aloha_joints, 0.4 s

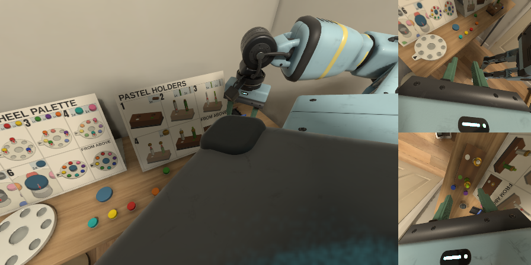R joints 87 112 -59 139 -77 91 110, 237 -448 220, 1 -1 -100, 99 15 1, 60. L joints 75 81 -50 111 -49 70 121, 412 296 249, 7 -77 -63, -99 -10 2, 34. Torso joints 466. Base. Head -54 46. Camera 122 -65 545, 41 -57 -72, -81 -58 0
[1.308, 1.406, -0.866, 1.944, -0.863, 1.229, 2.107, 0.31, 1.519, 1.958, -1.032, 2.426, -1.352, 1.582, 1.928, 0.54, 0.466, 0.000, 0.000, 0.000, -0.950, 0.800]

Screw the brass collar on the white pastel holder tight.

[1.304, 1.404, -0.870, 1.941, -0.865, 1.228, 2.104, 0.31, 1.565, 2.014, -1.039, 2.403, -1.318, 1.623, 1.853, 0.54, 0.467, 0.000, 0.000, 0.000, -0.949, 0.800]
